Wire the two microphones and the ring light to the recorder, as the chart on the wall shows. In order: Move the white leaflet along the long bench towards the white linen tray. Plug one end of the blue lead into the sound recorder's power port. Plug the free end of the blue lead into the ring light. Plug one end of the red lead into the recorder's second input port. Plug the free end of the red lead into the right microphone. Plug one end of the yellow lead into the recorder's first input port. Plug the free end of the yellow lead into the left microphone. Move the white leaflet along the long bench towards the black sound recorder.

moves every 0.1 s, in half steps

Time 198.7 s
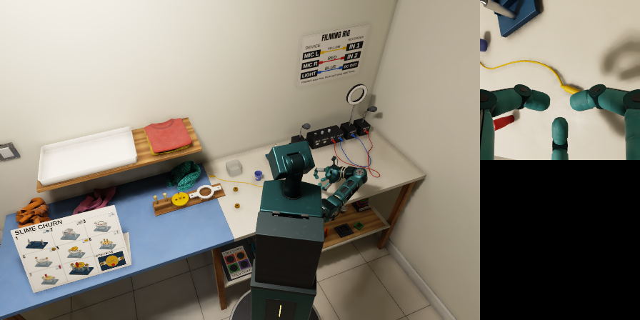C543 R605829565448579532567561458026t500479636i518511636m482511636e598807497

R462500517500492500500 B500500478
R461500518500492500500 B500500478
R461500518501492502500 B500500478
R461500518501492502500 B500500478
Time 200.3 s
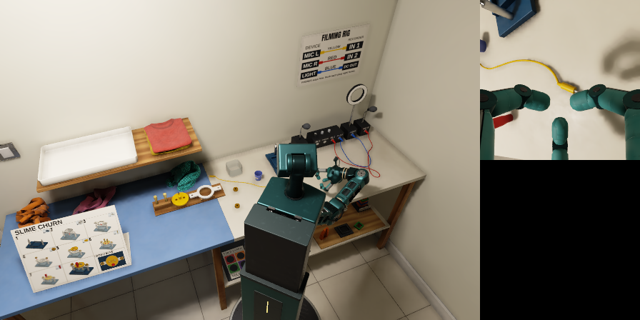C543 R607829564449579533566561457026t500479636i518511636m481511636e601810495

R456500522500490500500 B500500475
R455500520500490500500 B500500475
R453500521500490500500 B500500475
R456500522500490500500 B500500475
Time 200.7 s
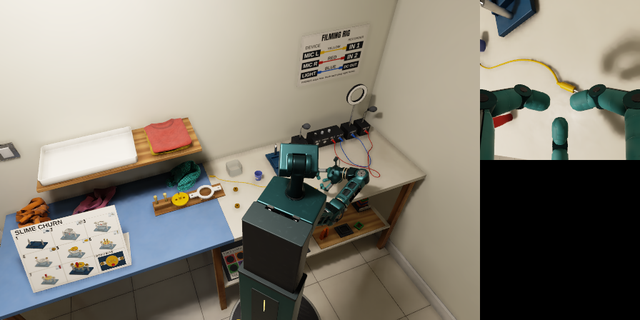C543 R607829564449579533567561457026t500479636i518511636m481511636e601810494

R456500522500490500500 B500500475
R456500522500492500500 B500500475
R456500522500492500500 B500500475
R456500522501490502500 B500500475
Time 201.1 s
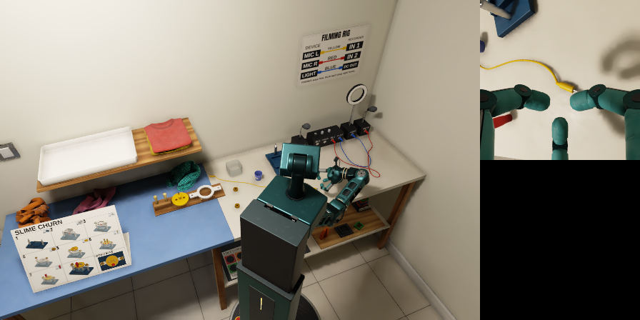C543 R608829564449580533567561456026t500479636i518511636m481511636e602811494

R456498522501490502500 B500500475
R456498522500490500500 B500500475
R455500520500490500500 B500500475
R456500522500490500500 B500500476
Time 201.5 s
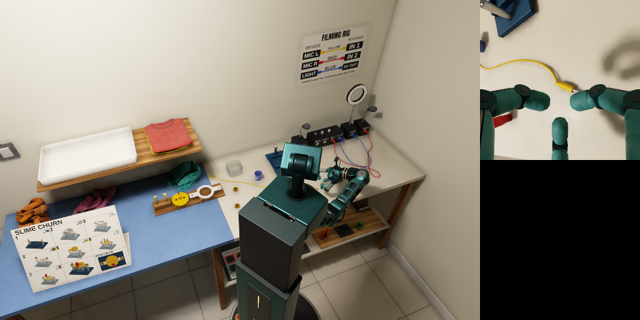C543 R608829564449579533566561456026t500479636i518511636m481511636e603811493

R456500522500490500500 B500500476
R456500522500490500500 B500500475
R458500520500490500500 B500500476
R458500520500490500500 B500500476
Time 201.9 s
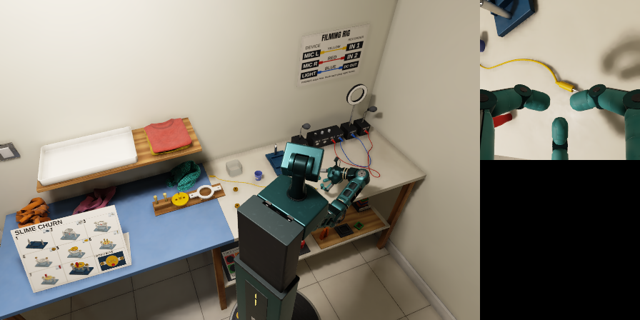C543 R608829564449580533567561457026t500479636i518511636m481511636e603811493

R458500520501492502500 B500500477
R458500520501492502500 B500500477
R458498520500490500500 B500500477
R460498521500490500500 B500500477
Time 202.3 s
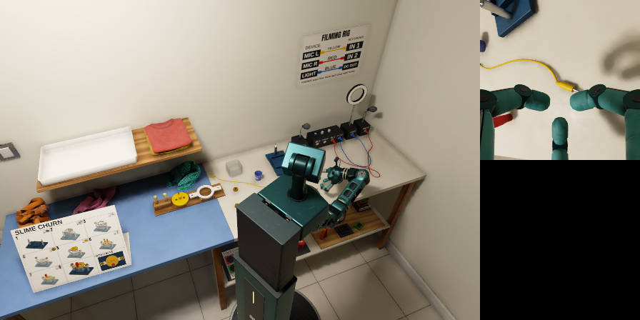C543 R608829564449579533566561457026t500479636i518511636m481511636e604811492

R460500521500492500500 B500500477
R459500519500492500500 B500500478
R459500519500490500500 B500500478
R462500520500490500500 B500500479
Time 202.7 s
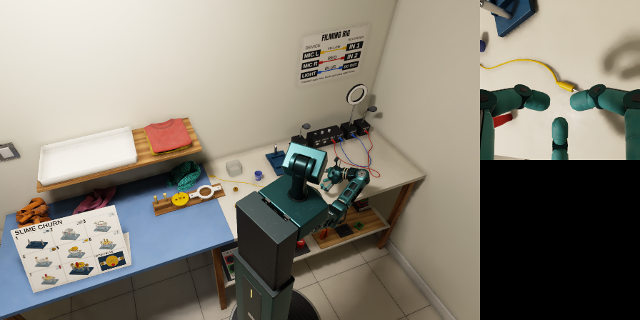C543 R608829564449579533566561457026t500479636i518511636m481511636e604811492

R462500520500492500500 B500500479
R461500518500492500500 B500500479
R462500517500492500500 B500500479
R464500518501492502500 B500500480
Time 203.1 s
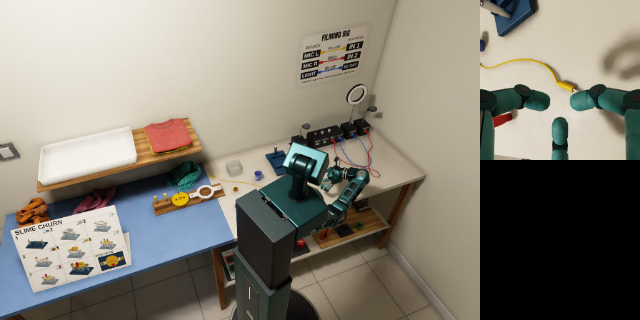C543 R608829564449580533567561456026t500479636i518511636m481511636e604811491

R464500518501492502500 B500500481
R464500518500492500500 B500500481
R468500517500494500500 B500500481
R467500516500494500500 B500500482
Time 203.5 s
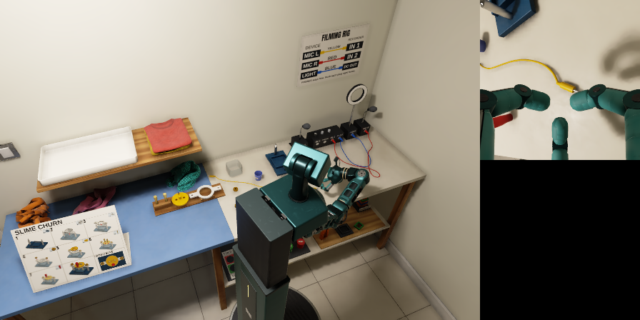C543 R608829564449579533566561457026t500479636i518511636m481511636e605811491

R467500516500492500500 B500500483
R467500516500492500500 B500500483
R470500516500494500500 B500500483
R471500515500494500500 B500500484
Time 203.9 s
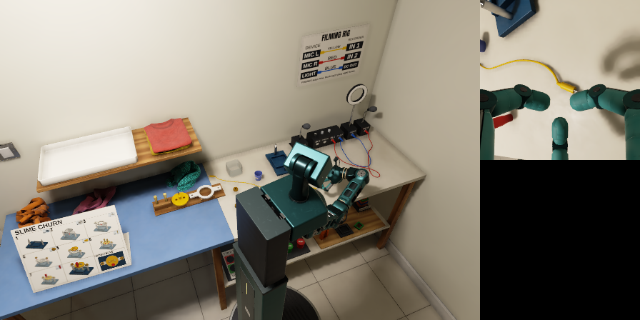C543 R607829564449579533566561457026t500479636i518511636m481511636e605810491

R470498513500492500500 B500500485
R470498513500494500500 B500500485
R474500513500494500500 B500500486
R474500513500494500500 B500500486
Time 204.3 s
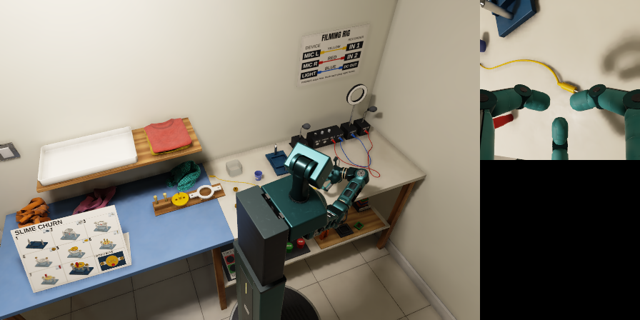C543 R607829564449579533567561457026t500479636i518511636m481511636e605810490

R474500513500494500500 B500500487
R476500511500494500500 B500500487
R479500512 B500500488
R479500512501496502500 B500500489
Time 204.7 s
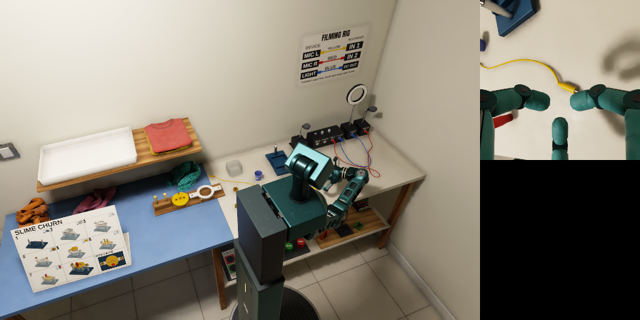C543 R607829564449580533567561457026t500479636i518511636m481511636e605810490

R477500510501494502500 B500500490
R480498510 B500500490
R482498509500496500500 B500500490
R482500509500496500500 B500500491
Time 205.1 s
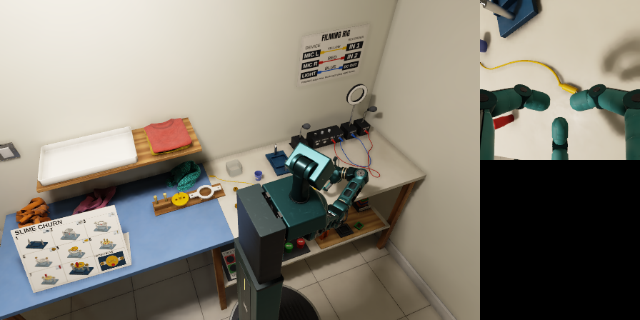C543 R606829565448579533567561457026t500479636i518511636m481511636e605809490

R483500508500496500500 B500500492
R485500507500496500500 B500500493
R485500507 B500500493
R485500507500498500500 B500500494
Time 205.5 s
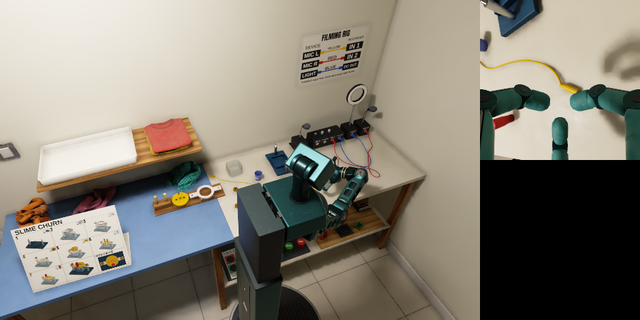C543 R606829565448579533567561458026t500479636i518511636m481511636e605809490

R487500505500498500500 B500500495
R491500505500498500500 B500500495
R491500505500496500500 B500500496
R491498505 B500500497
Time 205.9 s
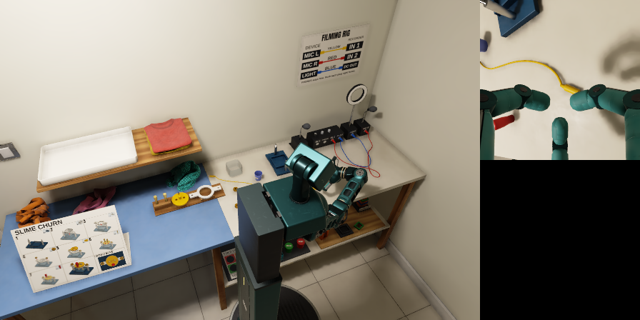C543 R605829565448579532567561458026t500479636i518511636m481511636e605809490

R492500503 B500500497
R494500502
R494500502500498500500
hold
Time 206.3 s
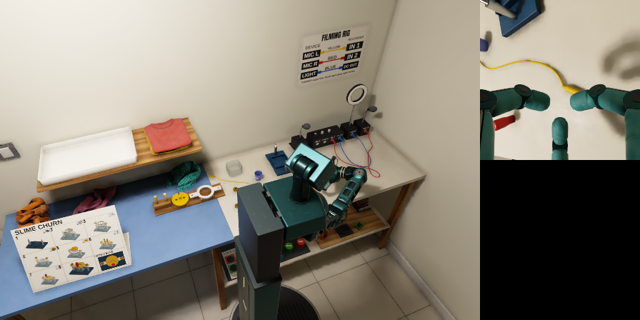C543 R604829565448579532567561458026t500479636i518511636m481511636e605809490

R497500502
hold
hold
hold
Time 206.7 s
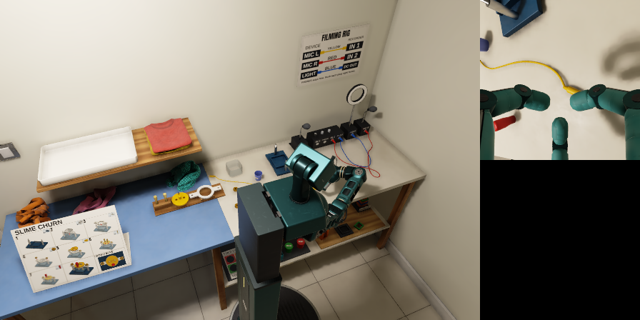C543 R604829566448579532567561458026t500479636i518511636m481511636e605809491

R500500510506492488500
R501502524513482475500
R501502537520472461500
R500504546526466452500
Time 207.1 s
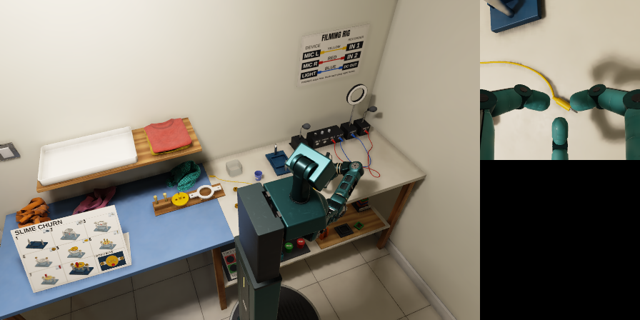C543 R605830572461585534585548478026t500479636i518511636m481511636e604805495

R500504548529462447500
R501504547529460447500
R501502547528460448500
R501502547527458446500
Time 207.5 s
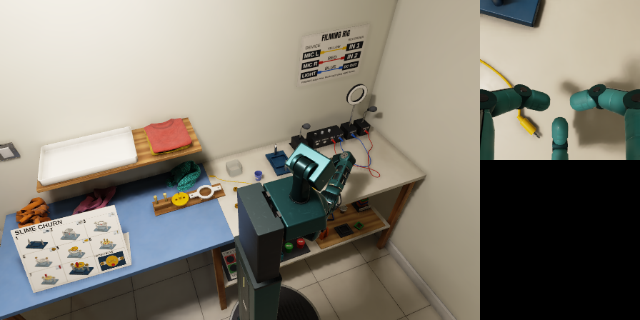C543 R605831583484588545599511513026t500479636i518511636m481511636e600799503

R500502546522456447500
R500500546517456446500
R502498544511454446500
R502496539505452445500
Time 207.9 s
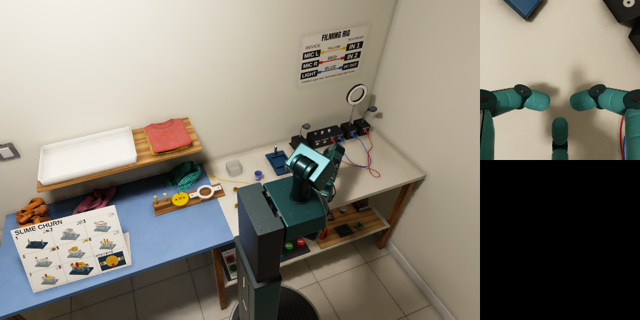C543 R606831593502585553584469545026t500479636i518511636m481511636e594792510

R502494532501452446500
R501494524498452446500
R501496517494452447500
R499496511489452447500
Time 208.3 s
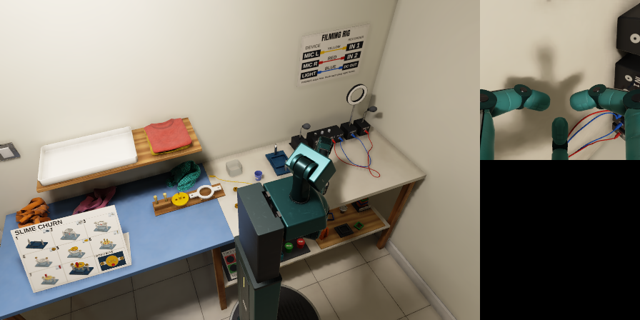C543 R607830598516582554543445571026t500479636i518511636m481511636e587784516

R498498504485452448500
R497500500482450451500
R495502494477450452500
R493504488476452453500
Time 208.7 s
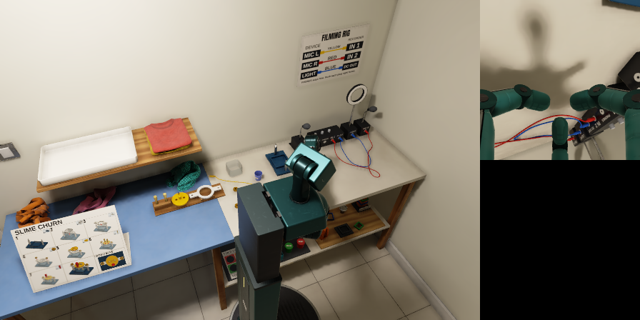C543 R606830597526582551491450586026t500479636i518511636m481511636e578783519

R490506480471452454500
R487504477468452456500
R485502471464454460500
R483502468458456462500
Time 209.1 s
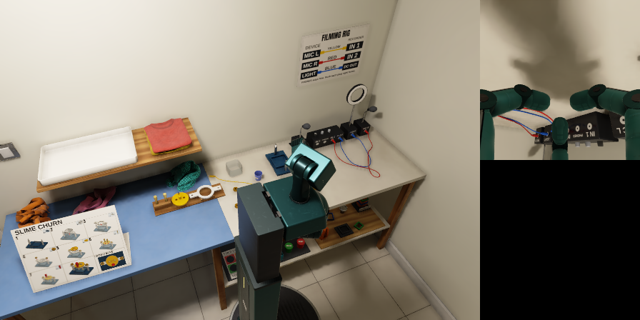C543 R604831591536584540448482584026t500479636i518511636m481511636e570789518

R480500468453456466500
R479498466451458470500
R479496466447460475500
R477494467444460478500
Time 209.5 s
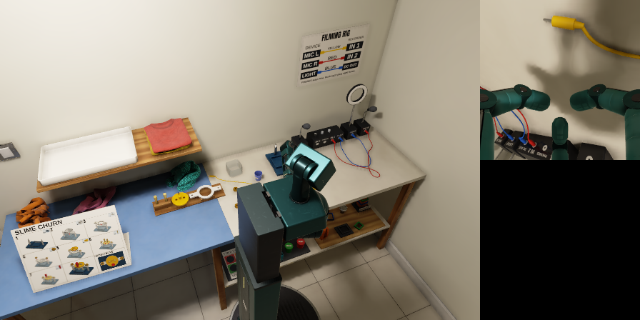C543 R600831584543587523426519565026t500479636i518511636m481511636e562792517

R476494466442462477500
R476496466443464479500
R478496472450470481500
R483498475459476484500
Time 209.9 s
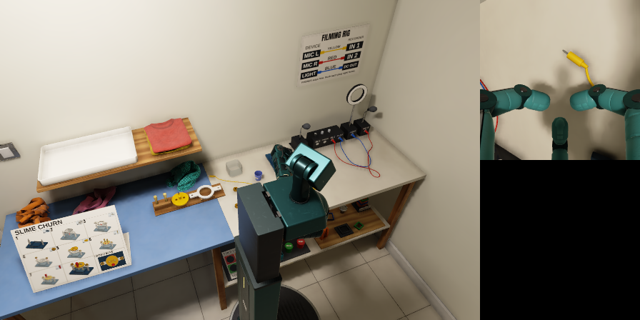C543 R595829577554584499419552528026t500479636i518511636m481511636e555793516

R489500483472482487500
R491502489481488492500
R495500494489494496500
hold
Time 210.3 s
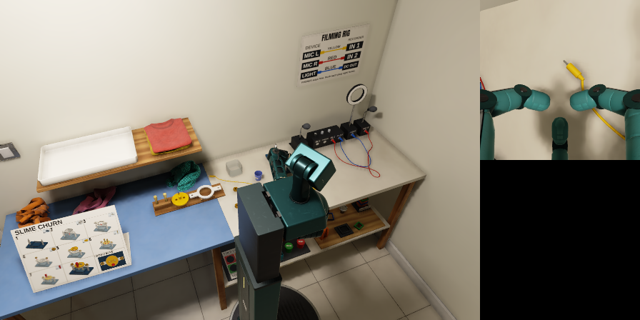C543 R593829574560579491421561510026t500479636i518511636m481511636e553795515

hold
hold
R521526481500506500500
R540550464500512500500
R541558465501512502500
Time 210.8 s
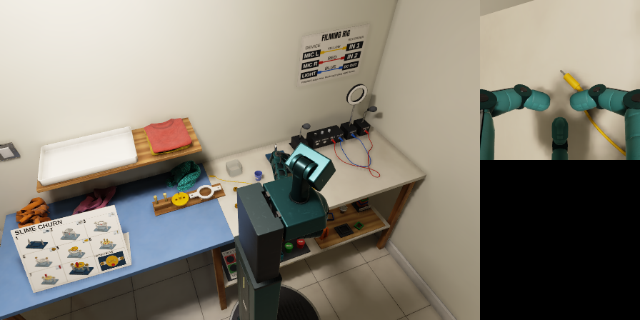C543 R596833571560579489422561513026t500479636i518511636m481511636e555799513

R529550475503510500500
R516540485
R503530495t500503500i498499500m502499500
R499524498t500505500i496498500m504498500
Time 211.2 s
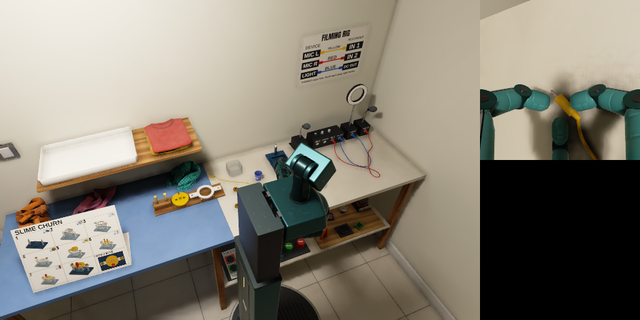C543 R602844566559579487423561518025t500479636i518510636m482511636e558802511

R500516500t500505500
R500512500t500504500i496498500m504498500
Rt500504500i496498500m504498500
Rt500504500i497498501m504498500
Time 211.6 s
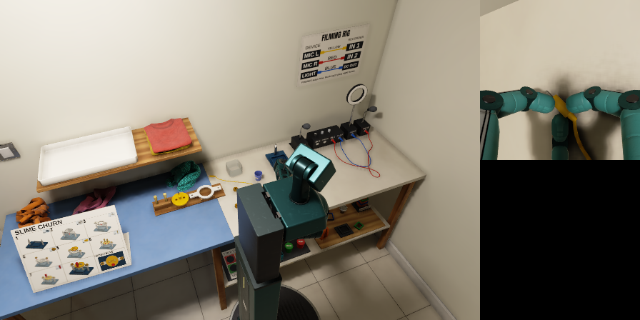C543 R601845566559580487422561518015t500485636i514508636m486508636e557801512

Rt500504500i497498501m504498500
Rt500504500i501501500m499500500
Rt500504500
Rt500504500
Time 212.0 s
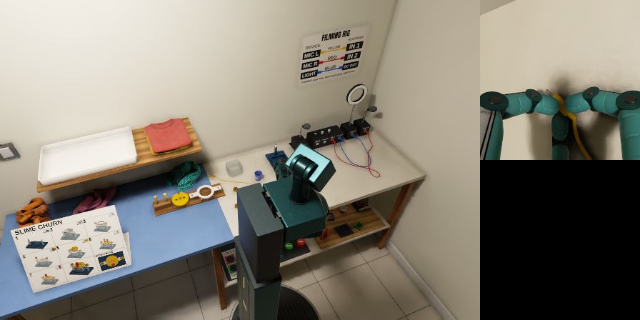C543 R601845566559580487422560518010t500490636i513508636m487508636e557801512

Rt500499500m501500500
Rt500501499i498499500m503498499
Rt500502498i496498498m505497497
hold
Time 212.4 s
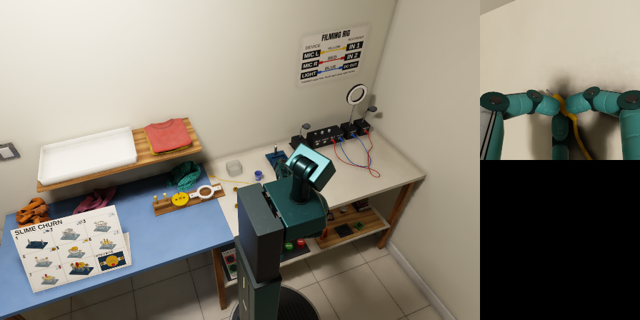C543 R601845566559580487422560518010t500491636i513508635m487508636e557801512

hold
R501502502500500500500
hold
hold
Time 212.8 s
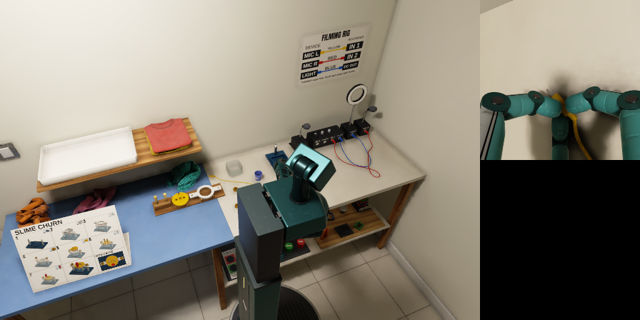C543 R601845566559580487422560518009t500493634i514508636m487507636e558801512

hold
hold
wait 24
R503490500499500498500
R504474499
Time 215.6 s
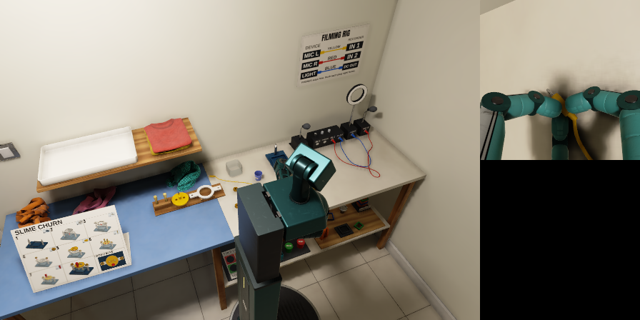C543 R601845566559580487422560517009t500493634i514508636m487507636e558801512

R509456495500498497500
R514446492499496498500
R519436485500494500500
R524428479500494500500
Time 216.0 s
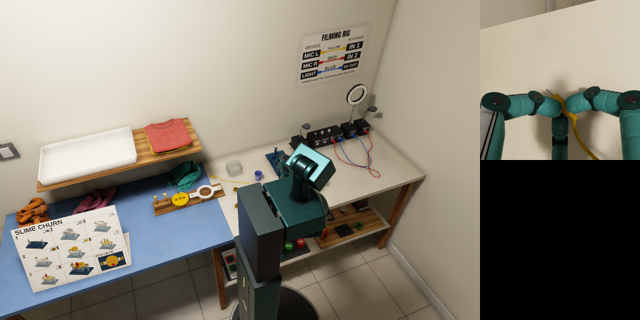C543 R604833565560579489422561515009t500493634i514508636m487507636e559806509

R529428469499492498500
R530432464499490498500
R534434459500490500500
R534436456500492500500
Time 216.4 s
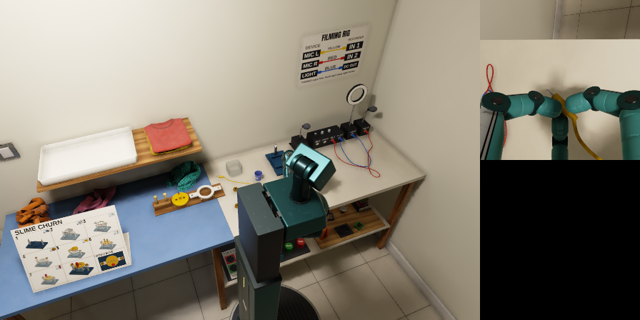C543 R611818557560580493421561510009t500493634i514508636m487507636e562812504

R533440454499490498500
R533440451499490498500
R533442449499490498500
R533446449499490498500
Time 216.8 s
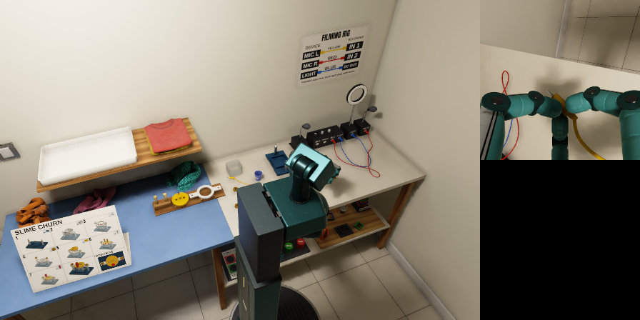C543 R618804547561579498421561503009t500493634i514508636m487507636e566815501

R530454454499490498500
R526462459500492500500
R521472466500494500500
R516480475500494500500
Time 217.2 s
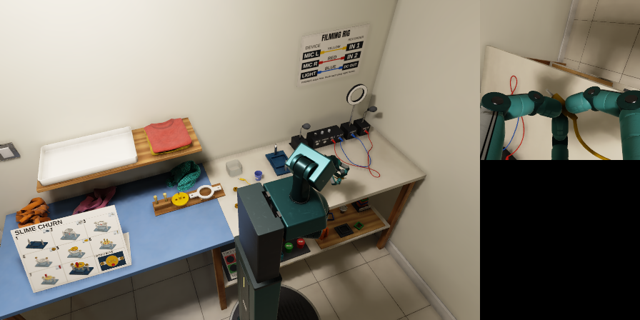C543 R624796538561579502421561498009t500493634i514508636m487507636e570815500

R507490487
R502496496499500498500
hold
hold
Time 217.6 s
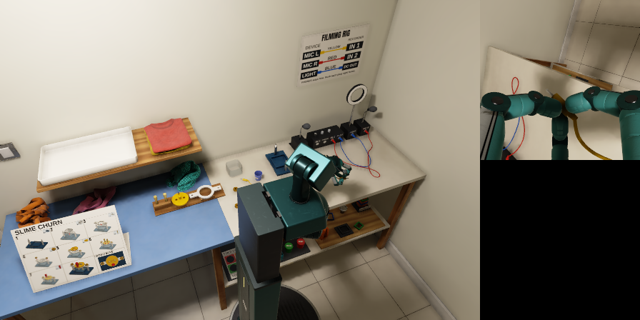C543 R625794536561579502421561496009t500493634i514508636m487507636e571815500

hold
B501500500
B507500501
B518500502
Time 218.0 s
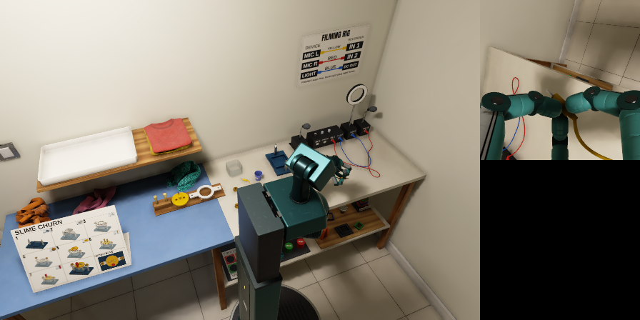C543 R626794536561579502421561496009t500493634i514508636m487507636e572815500

B531500504
R508504504501500502500 B542500505
B551500507
B557500508
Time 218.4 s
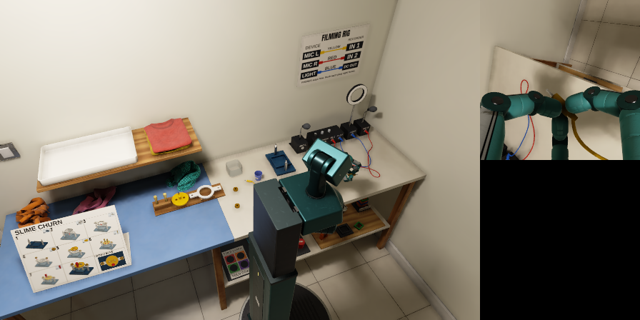C543 R641794543561579503421561496009t500493634i514508636m487507636e587815506

B561501508
B563501509
B563501507
B559500506
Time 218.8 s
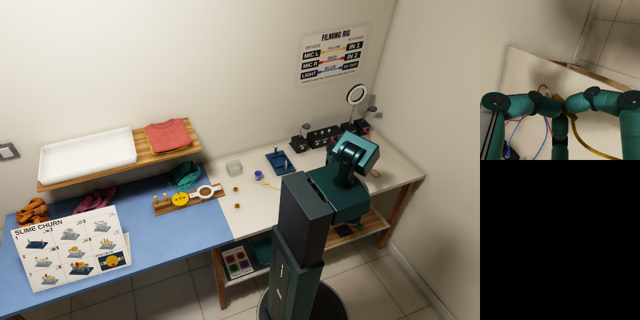C543 R664794555561579505421561494009t500493634i514508636m487507636e611815516

R499500498 B552500506
B543500506
B534500505
B523500503
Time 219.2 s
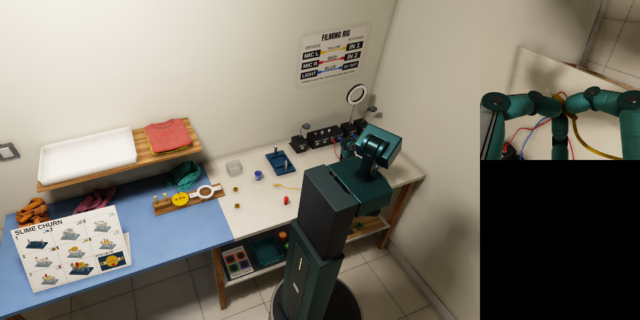C543 R681795563561579506421561492009t500493634i514508636m487507636e629815524

B510500502
hold
hold
hold
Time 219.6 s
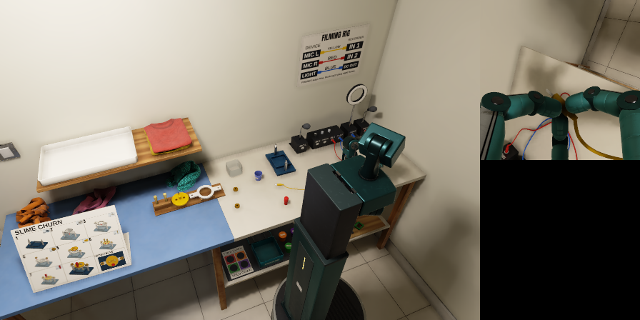C543 R683794565561579506421561492009t500493634i514508636m487507636e631815525

hold
hold
hold
hold
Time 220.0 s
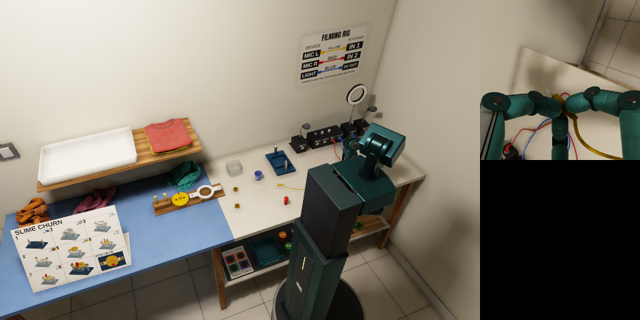C543 R683794565561579506421561492009t500493634i514508636m487507636e631815525

hold
hold
R490506513504492492500
R477512528511482481500
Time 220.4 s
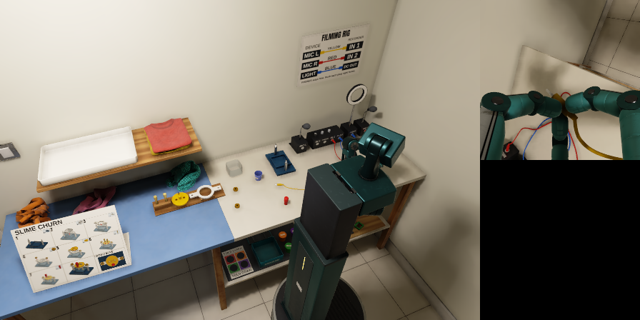C543 R682795566562578509423563491009t500493634i514508636m487507636e630817524

R466520544516474472500
R459524558520466467500
R455530566522462463500
R456532567522460463500
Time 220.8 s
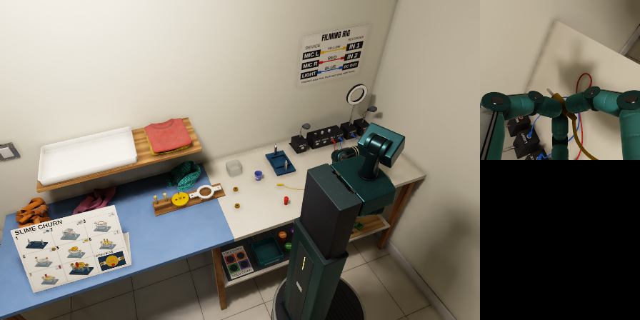C543 R674799578574558534444581485008t500493634i514508636m488507636e623827510

R457530564523458464500
R454528561523456467500
R452526563519454470500
R451528564516452472500
